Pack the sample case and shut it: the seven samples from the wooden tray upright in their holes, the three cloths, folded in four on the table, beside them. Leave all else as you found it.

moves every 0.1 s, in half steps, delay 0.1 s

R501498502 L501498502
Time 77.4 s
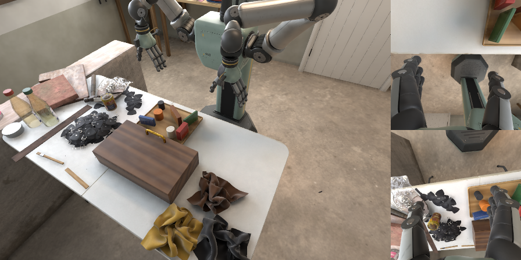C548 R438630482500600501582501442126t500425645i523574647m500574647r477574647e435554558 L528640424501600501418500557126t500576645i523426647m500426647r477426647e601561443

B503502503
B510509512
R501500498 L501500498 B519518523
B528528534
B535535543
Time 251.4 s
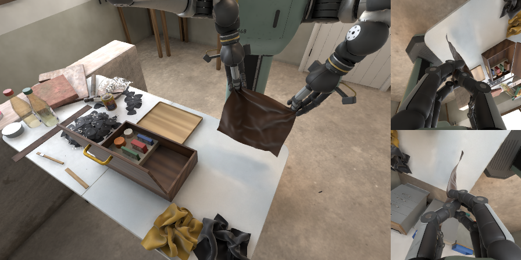C548 R532610400520594473511525596000t500500641i523495643m500514649r477492643e445536421 L574611370467594509414473457000t500503644i523507643m500489650r477507643e668543389

hold
hold
hold
hold
hold
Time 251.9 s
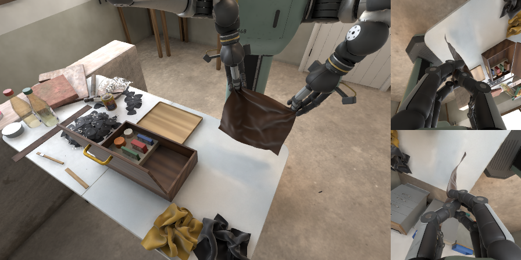C548 R532610400520594473511525596000t500500641i523495643m500514649r477492643e445536421 L574611370467594509414473457000t500503644i523507643m500489650r477507643e668543389

hold
hold
hold
hold
hold
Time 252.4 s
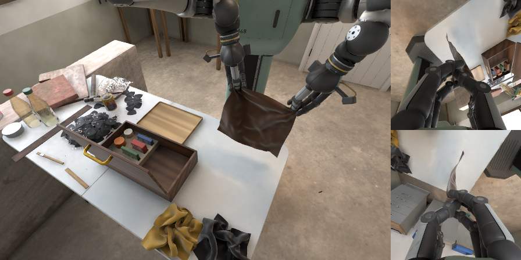C548 R532610400520594473511525596000t500500641i523495643m500514649r477492643e445536421 L574611370467594509414473457000t500503644i523507643m500489650r477507643e668543389

R504506507505500497500 L506502508505500497500e494490500
R510514514510498495500e493508502 L511506512509502492500e489482497
R512524516516498490500e488510507 L515510511515502486500e478476491
R512530514521496487500e482526505 L517514512518504482500e466470488
R509532511523496486500 L512516508518504481500e457464485
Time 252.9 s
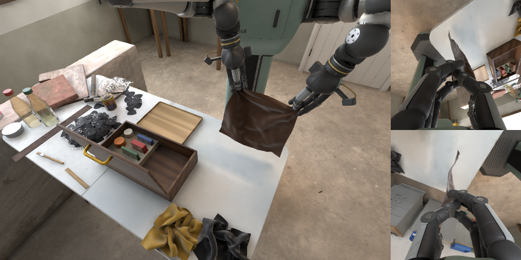C548 R534613402524595480511518598000t500500641i523495643m500514649r477492643e444538422 L576612372472595515412481456000t500503644i523507643m500489650r477507643e666540389

R505532506523496486500 L510518503518504481500e447466482
R501532502518496489500 L504520499517504486500e451476481
R496530499512498493500 L499522498511502491500e459486483
R491528489 L491524489
R483526480498500499500 L484524478499500502500
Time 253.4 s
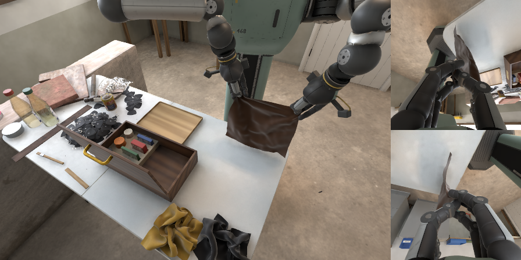C548 R535622403534594498509499600000t500500641i523495643m500514649r477492643e439548422 L579618372486594531409501458000t500503644i523507643m500489650r477507643e654532385

R476526470494500500500 L478528468499500504500
R471526464 L473528465499498504500
R471526464496502501500 L473528465496498505500
R476526468495502503500 L475528465
R479526473495500503500 L478528470495500503500
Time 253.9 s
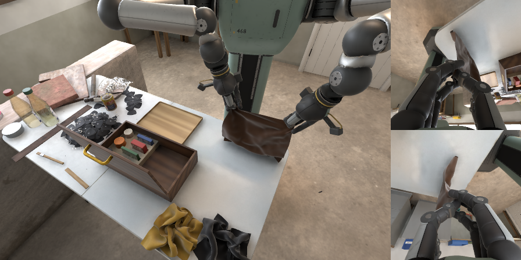C548 R529630394534594496509501600000t500500641i523495643m500514649r477492643e436554424 L573626364483594530410498457000t500503644i523507643m500489650r477507643e648536380

R479526473495500503500 L479526473493500502500
R478528475497502503500 L479528473
R480528475496502505500 L479528473496498501500
R480528475496500505500 L479530473495498503500
R481526473496500505500 L480528471493498502500
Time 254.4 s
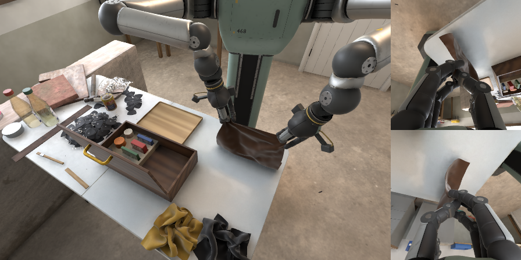C548 R523638386531595492510505599000t500500641i523495643m500514649r477492643e435558424 L567634355482595527410495457000t500503644i523507643m500489650r477507643e640540376

R481526473e501506496 L481528473
R480528475497502503500 L481528473496500501500
R480528475496502505500 L479528473493500502500
R480528477496500505500e504524495 L479528473
R480526475496500505500 L481528473495498503500
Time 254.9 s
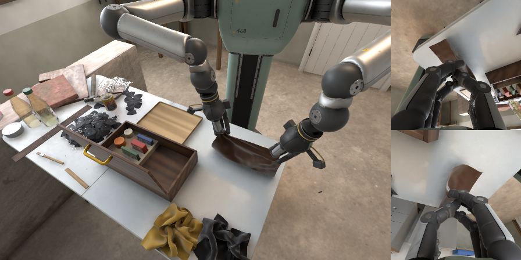C548 R518646379528596490510508599000t500500641i523495643m500514649r477492643e436561423 L561642347481596522410492457000t500503644i523507643m500489650r477507643e633545372

R482526476 L481528473493498502500
R484526476497502503500 L481528473
R482528478496502505500 L479530473496500501500
R480528477496500505500 L479530473495500503500
R484528478497500503500 L481530473493498502500
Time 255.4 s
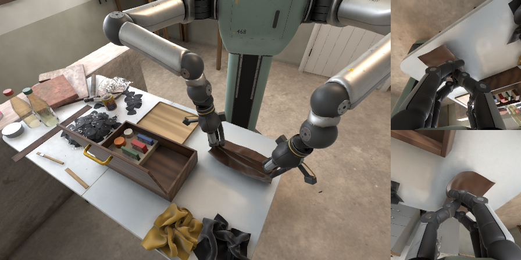C548 R513654371524596487510511599000t500500641i523495643m500514649r477492643e437566422 L555651339480596518410489457000t500503644i523507643m500489650r477507643e625551370

R487522481497500503500 L485524479
R491514489 L491514487
R495506496 L497506495498500499500
L500502500
hold
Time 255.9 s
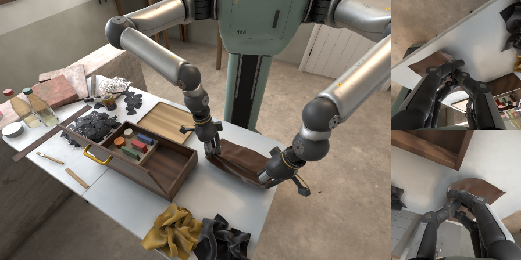C548 R509659366522596486510512599000t500500641i523495643m500514649r477492643e438568421 L551657334479597515411487457000t500503644i523507643m500489650r477507643e620555369

hold
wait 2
R504500507499500502500 L506498508498500501500
R509500513497500503500 L511500518495502503500
R513502519494498505500 L519502527493502504500
R516504524494496506500 L524506532493502504500
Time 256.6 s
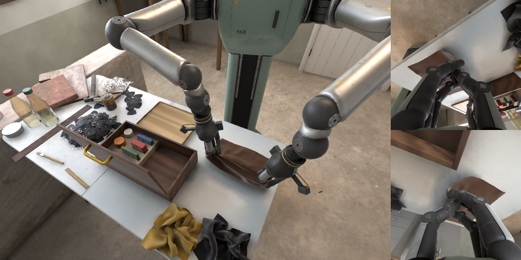C548 R510659368521597485510514599000t500500641i523495643m500514649r477492643e438568421 L552657335478597514411486457000t500503644i523507643m500489650r477507643e623554369

R517506526493496508500 L523508534493504504500
R516508524493496508500 L521510534493504504500
R516508524494498506500 L522512532491504503500
R516510524494496506500 L522514532491504503500
R515512526492496506500 L522516532490504505500
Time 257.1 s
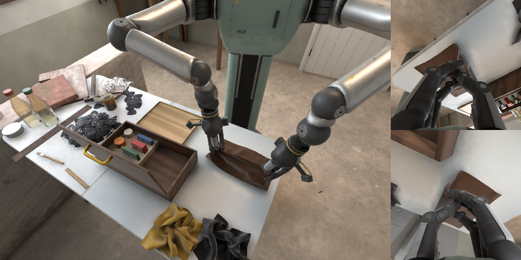C548 R514662374515597479505520598000t500500641i523495643m500514649r477492643e440569419 L558660344475597507410479462000t500503644i523507643m500489650r477507643e635555371

R515512526491496508500 L520518531490504505500
R516514524491496508500 L520520529490504505500
R516518524491496508500 L520522529490504505500
R515520526493496508500 L519526529490506505500
R514518523493494508500 L517526526491506503500
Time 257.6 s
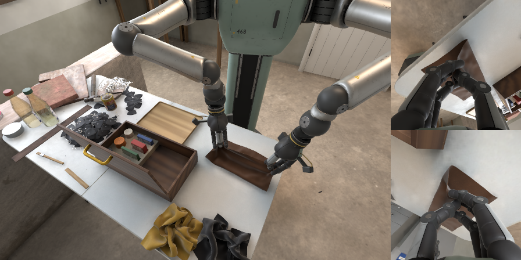C548 R518666380510596472500528596000t500500641i523495643m500514649r477492643e443572416 L563665352471596499410472467000t500503644i523507643m500489650r477507643e646558374

R515520521493494508500e527506479 L520526525491504503500m500519492
R513522521493496508500e529510480 L516524524491504503500
R512518516494496506500 L513522521491504503500
R507514512496496505500 L510516514493504502500
R502506507 L504508507
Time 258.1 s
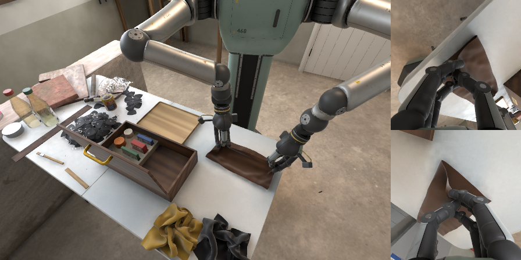C548 R522671384505594467493533594000t500500641i523495643m500514649r477492643e450575411 L567673358467594492409466474000t500503644i523507643m500489650r477507643e653563376

hold
L499498502
hold
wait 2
R501498504 L503500503
R503500509 L506502506
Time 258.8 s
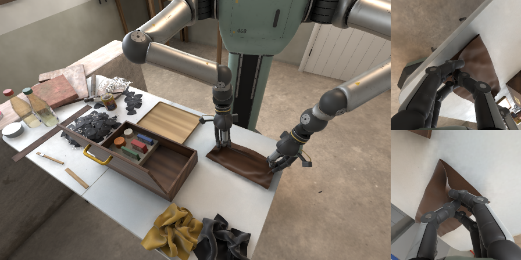C548 R522672385504594466492534594000t500500641i523495643m500514649r477492643e451576410 L568674359467594491409466476000t500503644i523507643m500489650r477507643e654564377

R505502512 L508502509
R503502511 L508500509
R502500507
hold
hold
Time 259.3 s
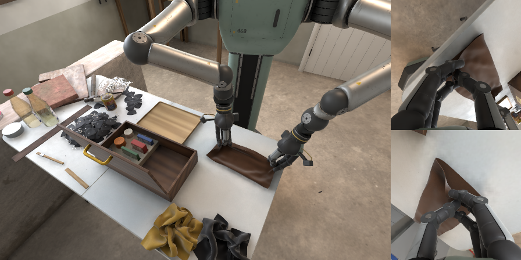C548 R523673387504594466492534594000t500500641i523495643m500514649r477492643e452576410 L569674360467594491409466476000t500503644i523507643m500489650r477507643e655564378

hold
Rt500504498i500503501m500487495r500504501 Lt500490494i500497500m500516493r500496501
Rt500490502i500515503m500498497r500516504 Lt500505499i500485503m500503496r500484504
Rt500477503i500522503m500510497r500528504 Lt500520500i500476503m500491496r500476503
Rt500475503i500524502m500513497r500530502 Lt500522501i500473503m500484497r500474503
R499498502t500476502i500517501m500515499r500521501 Lt500525501i500481501m500482498
Rt500485501i500514501m500509500r500514500 Lt500515501i500485501m500488500r500485501
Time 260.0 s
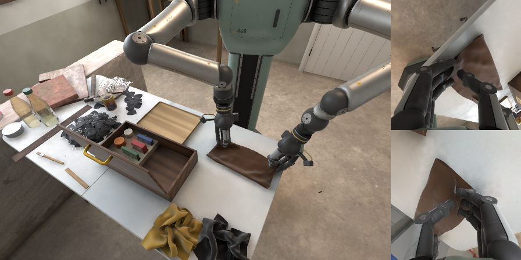C548 R523673387504594466492534594017t500485644i523514646m500520646r477514646e452576410 L570674360467594491409466476014t500515644i523487646m500483647r477487646e655564378

Rm500504500r500507500 Lt500508500m500495500r500491500
Rt500497500 Li500495500
hold
hold
hold
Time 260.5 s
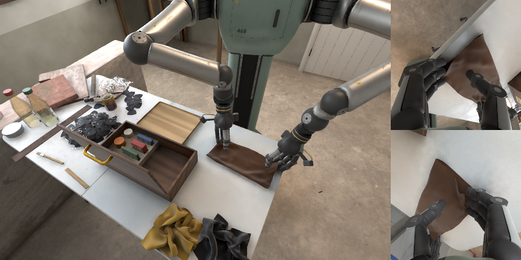C548 R523673387504594466492534594040t500471645i523527647m500528646r477528646e452576410 L569674360467594491409466476040t500529645i523473647m500472647r477472647e655564378

hold
R501498504 L501498502
R500498508 L505498504
R498498512 L509500505
R498498512 L509500505
R499498510 L510498503
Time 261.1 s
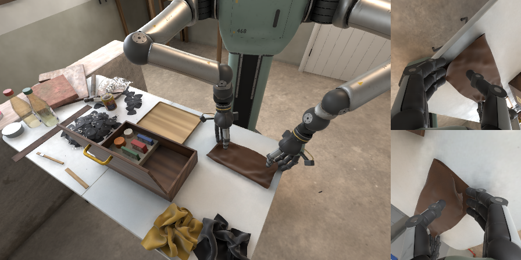C548 R523673388504594466492534594040t500471645i523527647m500528646r477528646e452576410 L571674360467594491409466476040t500530645i523472647m500472647r477472647e656564378

R499498510 L510496503
R498496512 L509494505e513512506
R497494516 L511492505e518514510
R499490516 L513490506e516508509
R500484515 L513484504e514496508
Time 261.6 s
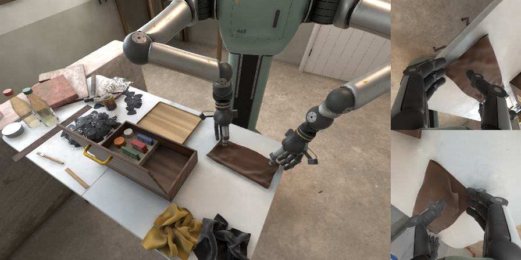C548 R522672391504594466492534594040t500471645i523528647m500528646r477528646e452576410 L574673361467594491409466476040t500530645i523472647m500472647r477472647e660566380

R500478515 L513478504
R498472512e506468494 L509472505
R501468511e511456491 L507468504
R500466508e509452492 L505466504
R501472504 L503472503
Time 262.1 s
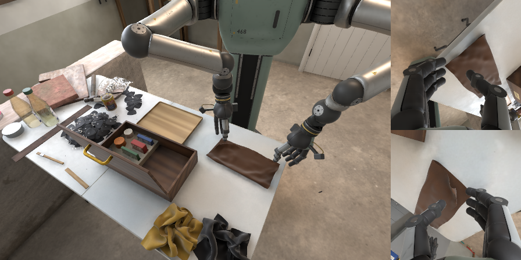C548 R522665394504594466492534594040t500471645i523528647m500528646r477528646e453570409 L576666361467594491409466476040t500530645i523472647m500472647r477472647e664563383

R499488504
hold
L499498502
hold
L499498502
Rt500499500i500501500
